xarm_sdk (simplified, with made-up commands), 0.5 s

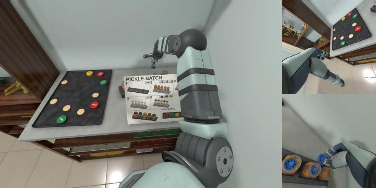R 589 -549 181, -1 0 -100, 78 -63 -1, 5, tips 12 31 105, 21 49 106, 5 47 105, -8 35 50. L 379 228 321, 0 0 -100, -100 0 0, 81, tips 13 10 103, 18 -89 104, 3 -89 105, -11 -90 102. Base. Head -39 49. Camera 115 -50 640, 51 -41 -75, -63 -78 0
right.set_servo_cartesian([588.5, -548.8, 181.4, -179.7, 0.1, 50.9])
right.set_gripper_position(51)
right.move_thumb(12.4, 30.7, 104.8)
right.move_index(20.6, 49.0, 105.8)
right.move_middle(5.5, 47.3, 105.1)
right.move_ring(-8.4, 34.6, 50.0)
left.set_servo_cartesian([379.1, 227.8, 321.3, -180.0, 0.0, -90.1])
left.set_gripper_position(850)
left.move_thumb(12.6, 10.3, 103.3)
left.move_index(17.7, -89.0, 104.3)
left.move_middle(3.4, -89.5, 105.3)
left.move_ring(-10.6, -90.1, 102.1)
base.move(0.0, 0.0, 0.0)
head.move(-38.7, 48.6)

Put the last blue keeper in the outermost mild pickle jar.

right.set_servo_cartesian([541.2, -633.2, 181.8, -180.0, 0.1, 41.2])
right.set_gripper_position(0)
right.move_thumb(14.4, 36.7, 102.8)
right.move_index(18.6, 44.0, 103.8)
right.move_middle(5.3, 45.8, 104.7)
right.move_ring(-8.4, 34.6, 49.9)
left.set_servo_cartesian([379.2, 227.3, 321.4, -180.0, 0.0, -90.1])
head.move(-38.6, 48.6)
